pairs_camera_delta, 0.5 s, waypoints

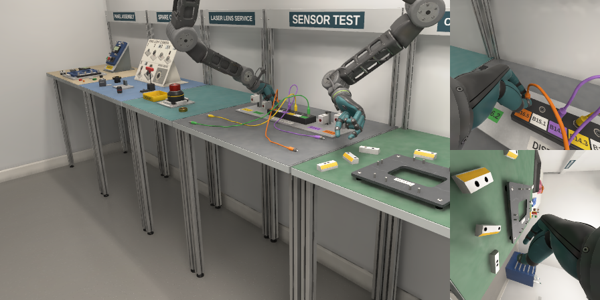R 377 -48 1384, -47 79 -39, 78 17 -60, 15, tips 15 26 124, 15 68 125, 7 43 74, -10 40 66. L 232 -213 1981, 61 78 14, -25 36 -90, 0, tips 16 -37 124, 16 -57 126, 7 -45 63, -11 -43 56. Base. Camera 539, -6 -94 -34

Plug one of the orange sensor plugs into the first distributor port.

R: position x=+0 y=+0 z=-1 thumb thumb_x=+0 thumb_y=+0 thumb_z=+0 index index_x=+0 index_y=+0 index_z=+0 middle middle_x=+0 middle_y=+0 middle_z=+0 ring ring_x=+0 ring_y=+0 ring_z=+0 | L: position x=-3 y=+16 z=+0 rotation rx=-0.4 ry=-0.1 rz=+0.5 thumb thumb_x=+3 thumb_y=-31 thumb_z=-15 index index_x=+7 index_y=+35 index_z=-18 middle middle_x=+0 middle_y=+0 middle_z=+0 ring ring_x=+0 ring_y=+0 ring_z=+0 | base forward=+0 left=+0 turn_left=+0.0
